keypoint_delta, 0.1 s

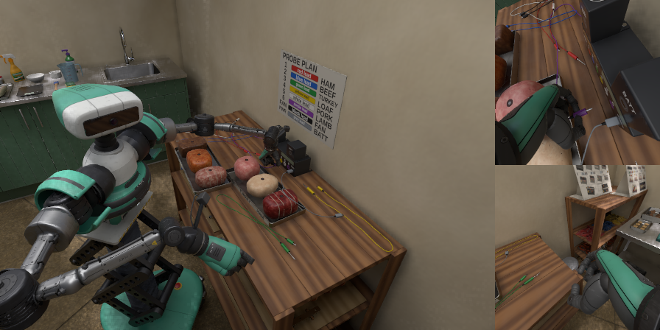R -26 666 520, 30 81 51, 84 3 -54, 11, tips 18 28 106, 18 66 107, 6 44 74, -10 40 66, -21 39 60. L 137 844 1188, 41 90 -15, 55 -37 -75, 1, tips 18 -35 106, 20 -56 108, 7 -45 63, -10 -43 56, -22 -42 51. Base. Camera 905, 0 57 82, 100 0 0

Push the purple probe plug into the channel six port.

R500500500496500502504500498t500500500i500500500m500500500r500500500l500500500 L503502502499502502504499496t502489494i500512493m500500500r500500499l500499499
